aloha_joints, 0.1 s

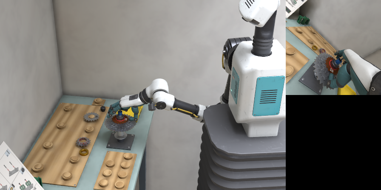R joints -2 8 120 -6 -64 10, 462 -294 121, 27 -12 -96, 95 -12 28, 78, tips 16 17 107, 22 113 121, 4 106 125, -10 40 66, -21 39 60. Torso joints 366. Base. Camera 495 1291 1208, -6 -85 -52, -100 7 0
[-0.041, 0.144, 2.089, -0.100, -1.115, 0.183, 0.81, 0.016, 0.017, 0.107, 0.022, 0.113, 0.121, 0.004, 0.106, 0.125, -0.010, 0.040, 0.066, -0.021, 0.039, 0.060, 0.366, 0.000, 0.000, 0.000]

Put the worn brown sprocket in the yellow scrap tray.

[-0.041, 0.143, 2.085, -0.100, -1.111, 0.183, 0.82, 0.016, 0.016, 0.107, 0.022, 0.113, 0.121, 0.004, 0.106, 0.125, -0.010, 0.040, 0.066, -0.021, 0.039, 0.060, 0.366, 0.000, 0.000, 0.000]
